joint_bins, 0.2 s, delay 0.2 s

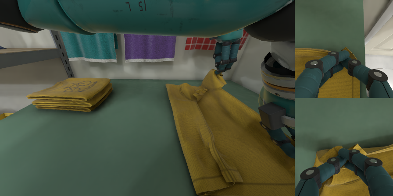R joints 99 40 -85 64 88 -88 -139, 598 -178 977, 10 -20 -97, -99 -8 -9, 0, tips 0 -4 145, 12 -1 146, -12 8 147. L joints 85 19 -79 104 -119 53 -63, 330 -212 914, 9 -60 -80, -99 -16 0, 0, tips 0 4 145, 12 1 146, -12 -7 147. Torso joints 484. Base. Head 10 30. Camera 197 16 1065, 85 15 -50, 17 -98 0

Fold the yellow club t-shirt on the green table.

130 117 125 126 122 126 123 1 128 128 128 128 128 128 128 128 128 114 137 129 138 110 116 130 0 128 128 128 128 128 128 128 128 128 128 128 128 128 128 128
